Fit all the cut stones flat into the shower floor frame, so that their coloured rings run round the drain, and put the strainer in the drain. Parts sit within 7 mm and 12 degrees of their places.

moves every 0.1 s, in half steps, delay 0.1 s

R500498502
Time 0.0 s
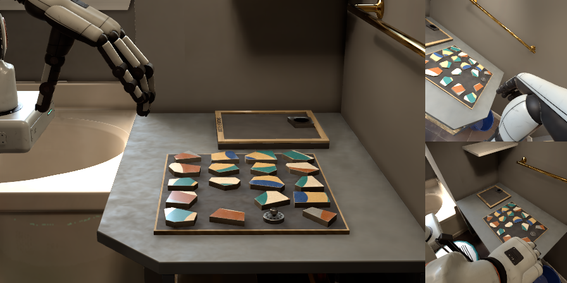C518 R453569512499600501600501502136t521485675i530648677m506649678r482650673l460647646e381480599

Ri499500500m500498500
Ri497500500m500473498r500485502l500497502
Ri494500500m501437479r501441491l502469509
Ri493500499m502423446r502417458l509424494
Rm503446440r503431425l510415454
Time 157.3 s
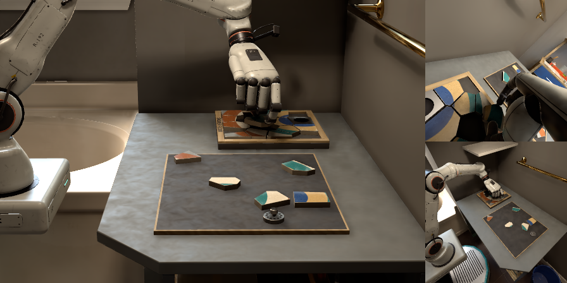C518 R533618651498600498540499408028t524533655i524599657m509564590r486561580l469559572e429528632

R515518535505492497500
R508510515
R502502502
hold
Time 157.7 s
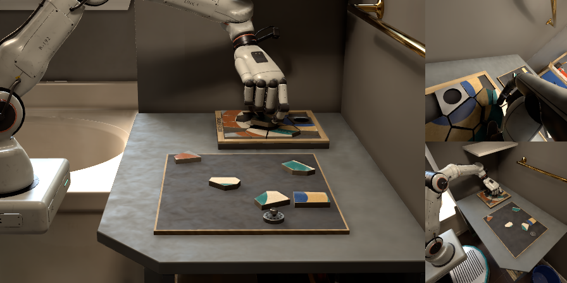C518 R536621658499600499544499410028t524533655i524599657m509564590r486561580l469559572e431531634

hold
hold
hold
R499498496
hold
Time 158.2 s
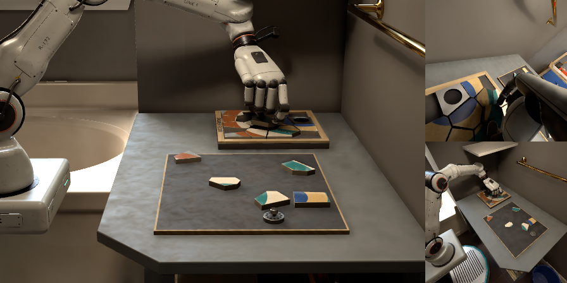C518 R536621658500600500544500410028t524533655i524599657m509564590r486561580l469559572e431530633

hold
hold
R496502497
R496508497498500498500
R498512498
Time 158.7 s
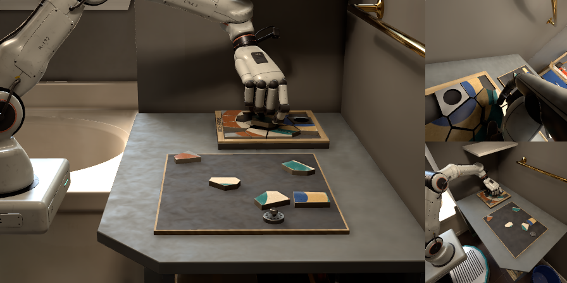C518 R536622657500600499544500410028t524533655i524599657m509564590r486561580l469559572e430530633

R498512498
R498510498
R498506500
hold
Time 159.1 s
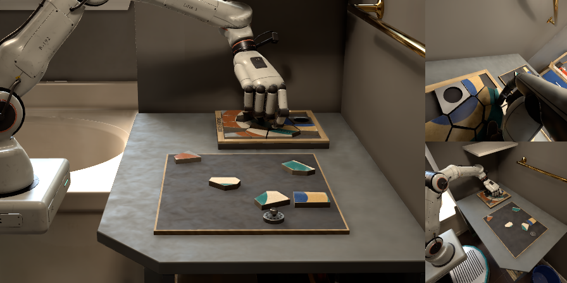C518 R536624657501600499544499410028t524533655i524599657m509564590r486561580l469559572e431531634

hold
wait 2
R498498498t500511497i502488496
Rt500504499i501496499
Rt500499500i500501500
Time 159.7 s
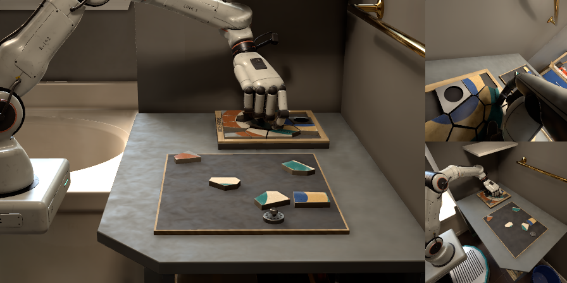C518 R536625657501600499544499410028t524533655i524599657m509564590r486561580l469559572e431531634

Rt500498500
Ri499503500
Rt500497500
Rt500498500i500503500
Ri500502500
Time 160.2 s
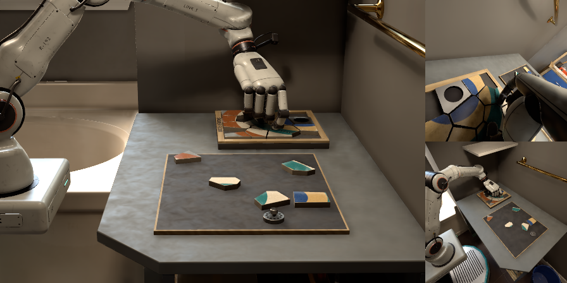C518 R536625657501600499544499410032t524530655i523602657m509564590r486561580l469559572e431531634

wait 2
R498490498t499498503i499503504
R497480495r501500500l499500500
R486464488500510500500t499500502i499501502m500499505r501498503l500498503
R472458475500524500500i500498499m500499508r501496505l500499505
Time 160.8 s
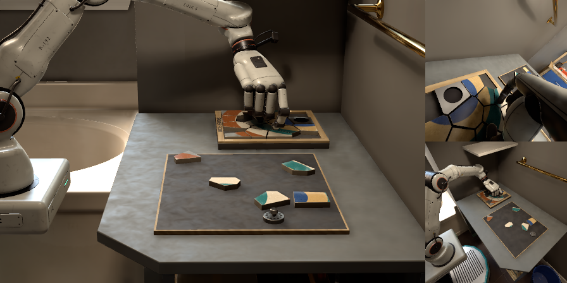C518 R536622657501600499543499410036t523528658i523606661m509564590r486561580l468559572e430530633

R451470455502544500500m500500508r500497509l501498508
R429488436502560502500t499501500m500500508r499499508l501498506
R414498421499574504500t500501500i500499500m500499507r499500506l501500504
R406498416499582504500m500498506l501500502
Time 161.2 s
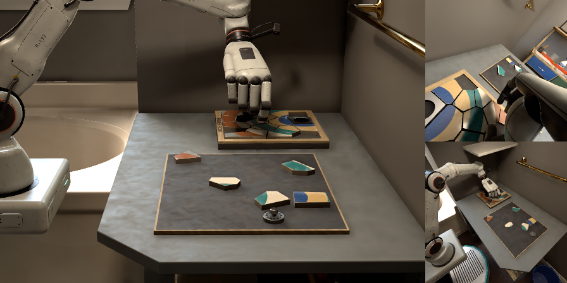C518 R524617646501600500509500400033t522529658i523604659m509563601r486558589l469556581e427526629

R405500414499584504500r500500503l501500502
R405500412499586504500l500500502
R403500411499586506500r500500502l500500502
R405500414499584506500l500499502
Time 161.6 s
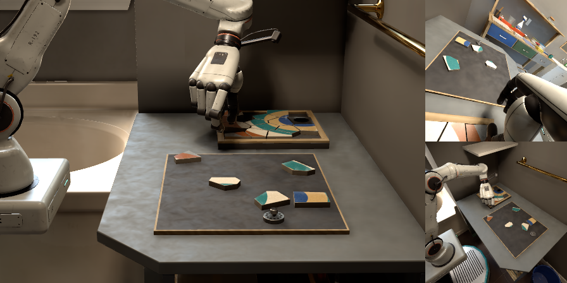C518 R504617628501600500448501414031t523530658i523603660m509561605r486558593l469556583e423521620

R415504423499574506500l501499501
R429512436499562504500
R451520455499542504500
R468524472499526504500
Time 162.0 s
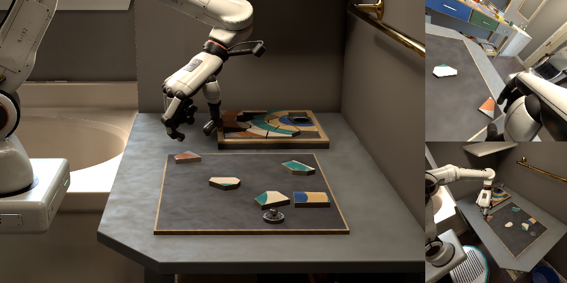C518 R487619613501600500413501450031t523530658i523603660m509561605r486558594l470556584e419517612

R482516487499514504500
hold
hold
hold
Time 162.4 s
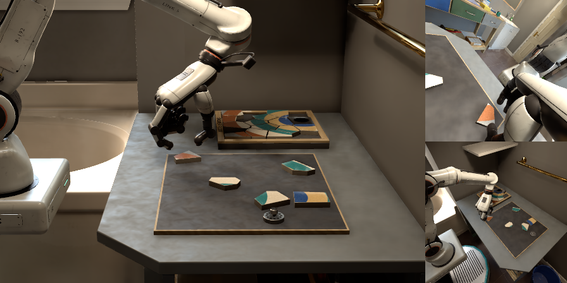C518 R484621611499600500409499458031t523530658i523603660m509561605r486558594l470556584e419517611

R498510500
R498520500
R498526498
R498522498
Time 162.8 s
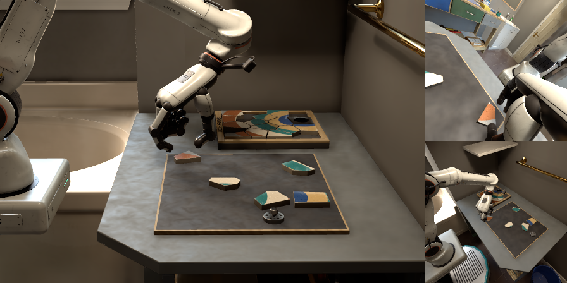C518 R484625611499600500409499458031t523530658i523603660m509561605r486558594l470556584e421518611

R498514500
R498506500
hold
hold
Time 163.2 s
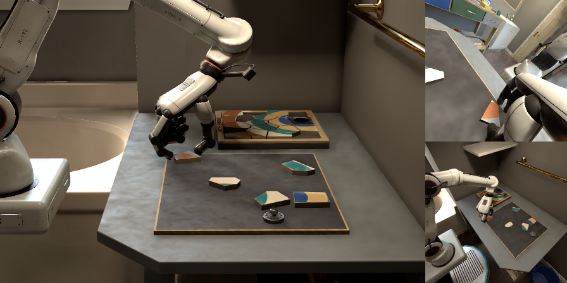C518 R484628611499600500409499458031t523530658i523603660m509561605r486558594l470556584e422519611

hold
Rt501505497i501495497
hold
hold
Rt499497501i500496499
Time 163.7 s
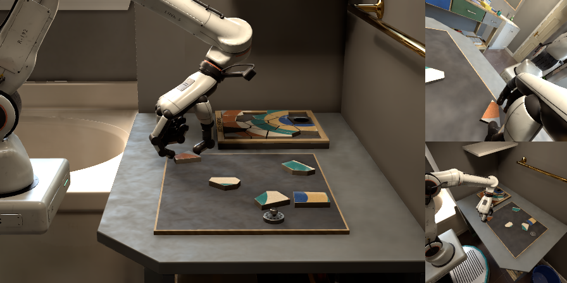C518 R484628611499600500409499458025t524534656i523599657m509561605r486558594l470556584e421519611

Rt499500501
Rt500501501i501496499m500500498r500500498l500500498
Rt501504498m500500496r500500496l500501497
Rl500501497
Ri500497499m500500497r500500497
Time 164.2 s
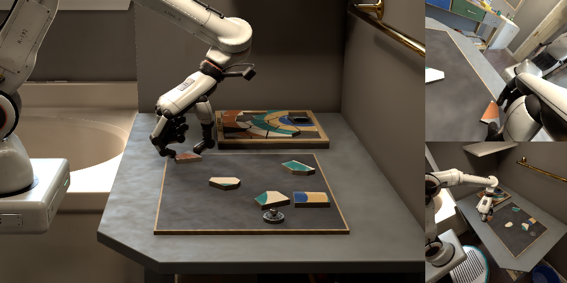C518 R484627611499600500409499458025t523533656i524597657m509562602r486558591l469556582e421519611

Rt501506498i501494499l501500498
Rm500500498r500501498
Rt501507497i501493498m500501498r500501498l501500498
Rt501508497m500501497r500501498
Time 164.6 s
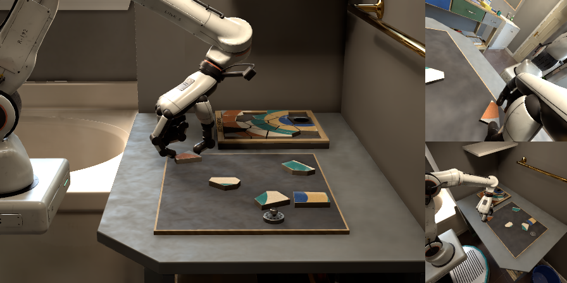C518 R484627611499600500409499458025t524533655i524597657m509562599r486558588l470557579e421519611

hold
Rt500509497i501491497m500500498r499501498l500501498
hold
Rt501510497i502490497m500500498r500501497l500501498
hold
Rt501512497i502489496m500500497r500501498l501500498
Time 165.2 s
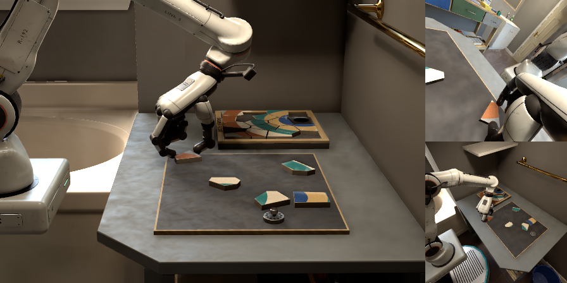C518 R484627611499600500409499458026t524533655i524597657m509563595r486559584l469558576e421519611

hold
Rt501513496i502488495r499501498
Ri502487495m500501498l500501499
hold
Rt501515495i503486494m500501498r500501498l500501499
hold
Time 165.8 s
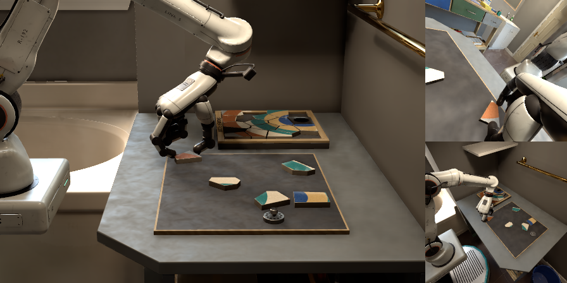C518 R484627611499600500409499458026t524533655i524597657m509564591r485560582l469559574e421519611

R498494498
R498480498t501516495i502485494m500500498r500501498l500500499
R502464502500494500500
R505452509500484500500
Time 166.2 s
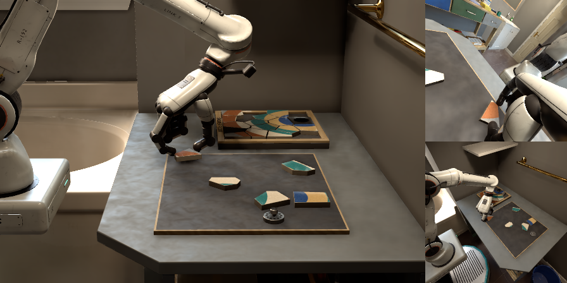C518 R484624611499600500410499456026t524533655i524597657m509564589r486561580l468559573e420518611

R512456516500466500500
R520470526500446500500
R529486535498432500500
R532494540498422498500
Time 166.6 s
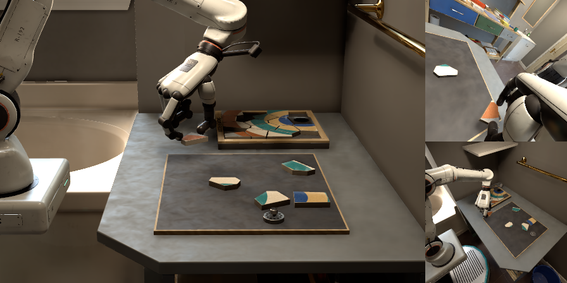C518 R489617616499600500432499427026t524533656i524597657m509564589r486561580l468559573e416516615

R534498542500416498500
R532498542500416498500
R533498544500414498500
R532498542500416498500
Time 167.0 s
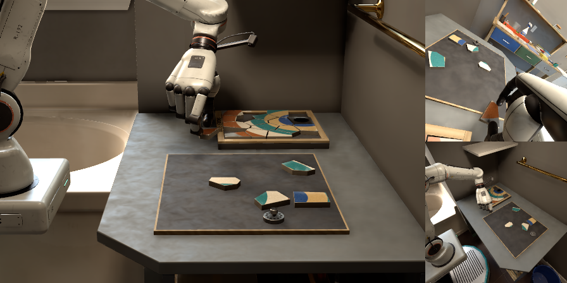C518 R497617626498600499489499401026t524533656i524597657m509564589r486561580l468559573e410514618

R532496542500416498500
R534496542501416496500
R534498542503414496500
R532498542503414496500
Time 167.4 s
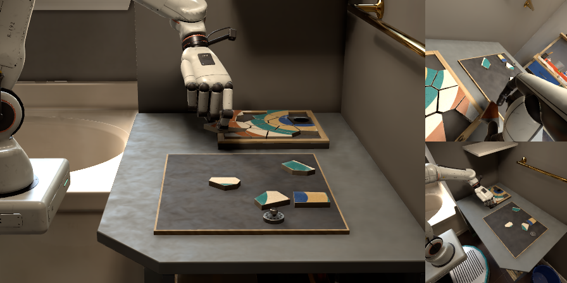C518 R504617635498600498551499414026t524533656i524597657m509564589r486561580l468559573e402511615

R532496542503414496500
R534496542503416496500
R530500537505422497500
R527504533505432497500
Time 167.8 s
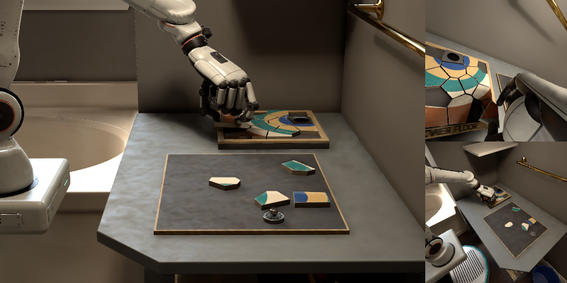C518 R512618644498600497592500460026t524533656i524597657m509564589r486561580l468559573e396510611

R520508524505448497500
R514512514505466497500
R507512505505482497500
hold
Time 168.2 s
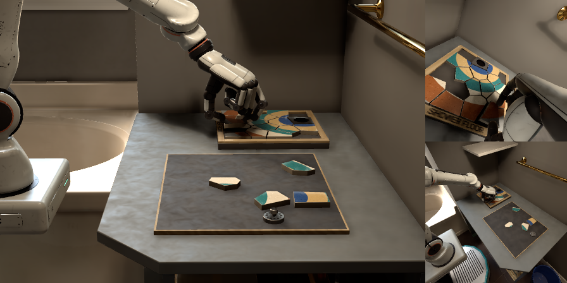C518 R515620649499600498599500488026t524533656i524597657m509564589r486561580l468559573e397510611

R498500498
hold
hold
R498504500
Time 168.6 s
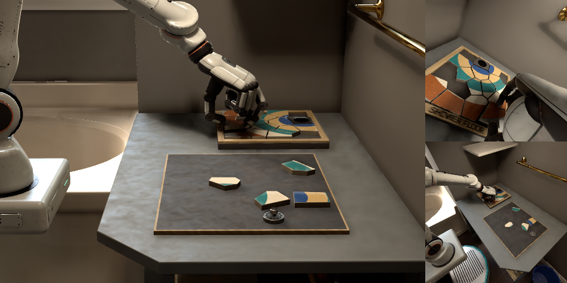C518 R515621649500600499599500488026t524533656i524597657m509564589r486561580l468559573e397510610

R496510499
R496514499
R498514498
R498512498
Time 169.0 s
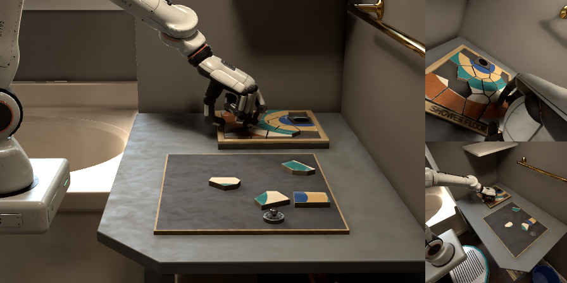C518 R515624649500600499599500488026t524533656i524597657m509564589r486561580l468559573e398510611

R498508498
hold
hold
hold
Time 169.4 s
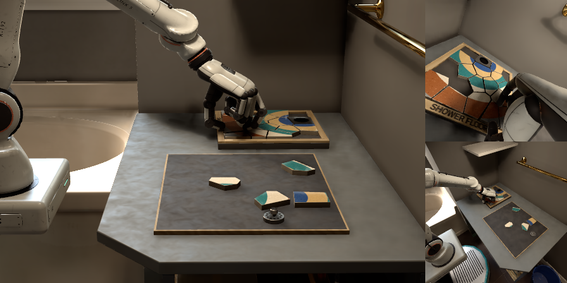C518 R515625649500600500599500488026t524533656i524597657m509564589r486561580l468559573e398510611

Rt500508498i501492497
Rt500501500i500499500
Rt500499500i500501500
Rt500498500i500502500
Rt500497500i500503500
Ri499504500m500499506r500497504l501498503
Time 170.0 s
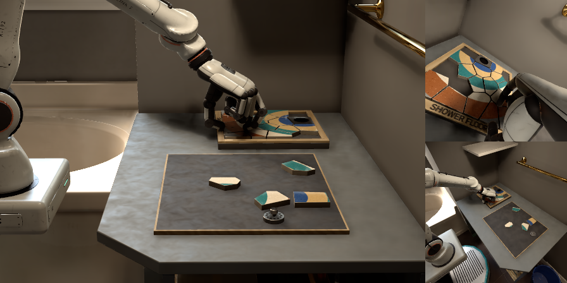C518 R515625649500600500599500488028t524532656i524598657m509564589r486561580l468559573e398510611

Rt500500499m500499508r500498504l501498504
Ri500502499m500499508r500496506
Rm500499507r500497505l500500502
Rm500499506r500498504l500500502
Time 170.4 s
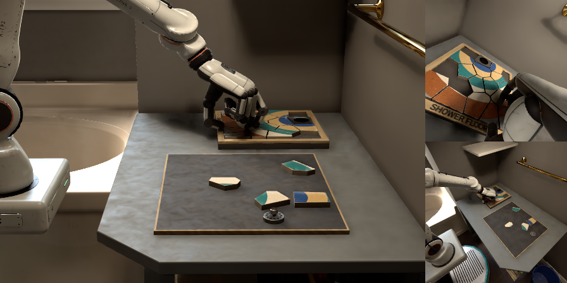C518 R515625649500600500599500488029t524531655i523601656m509562598r486557585l469557577e398510611

Rm499500505r500500503l500500502
Rm499500504r500500503l501500502
Rr500500503l501500502
R498490498t500504500i500499500m500500502r500501505l501498506
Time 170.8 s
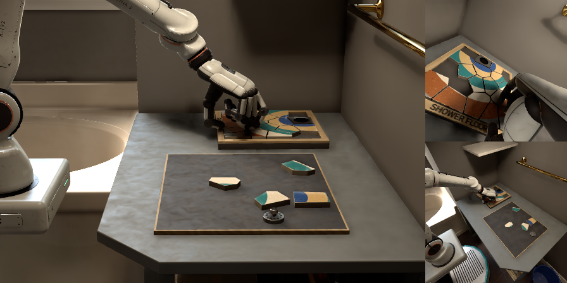C518 R515625649500600500599500488029t524531655i523602656m508562604r486556590l469557579e398510611

R498472498t500506499i500497499m500500499r500501502l501499504
R498462489500504500500t500503500i500498500m500500501r500501502l501499503
R496464475500512500500t500503500i500498500m501500500
R496476451500522500500t500505499i500496499m500500497r500500497l500500498
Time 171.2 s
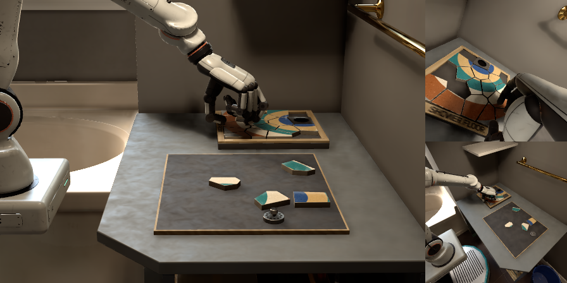C518 R515619647500600500599500486023t524536654i524599656m508562605r486557593l470556584e395509609

R494488424500534502500t500499500i500499500m500501500r500500501l500500501
R492498401500544502500m500500501r500500501l500500501
R490500387500552500500
R489500379498556500500
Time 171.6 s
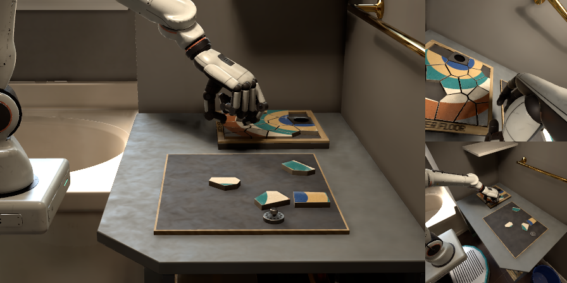C518 R513617630500600500591500459023t524536654i524598656m509562605r486557594l470555584e392509607

R489498379496556501500
R490500377496556501500
R489500379498556502500
R490500377498556502500
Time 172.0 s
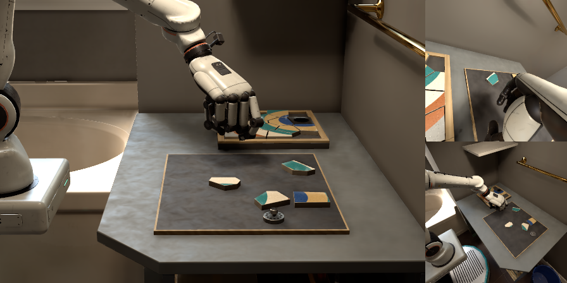C518 R511617604500600501567501426024t524535654i524598656m509562605r486557594l470555584e394509606

R490500377496556501500
R490504387496552501500
R492510401496544501500
R494518426496534501500
